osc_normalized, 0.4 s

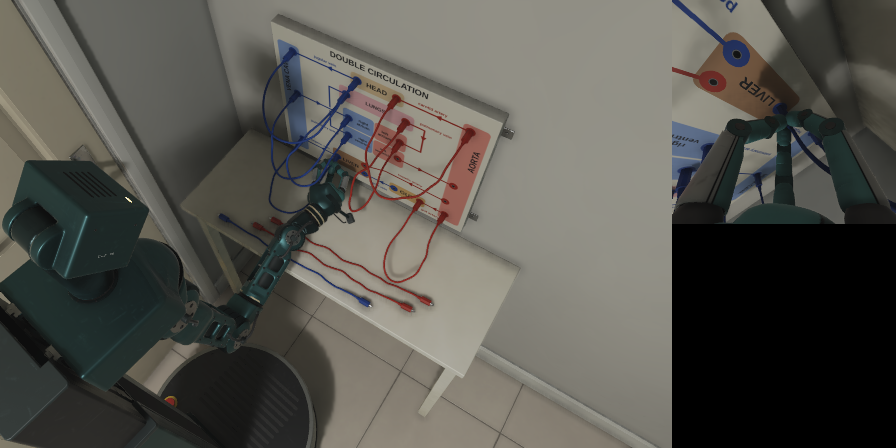R 643 101 130, 86 50 -12, -51 80 -30, 2, tips 0 -5 150, 10 6 152, -10 6 152. Base. Camera 29 -455 1262, 37 33 -87, 64 -76 -2

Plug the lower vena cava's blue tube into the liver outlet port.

[-0.055, -0.007, 0.007, 0.000, 0.000, 0.000, 1.00, 0.000, 0.000, 0.000, 0.000, 0.000, 0.000, 0.000, 0.000, 0.000, 0.002, 0.000, 0.000]
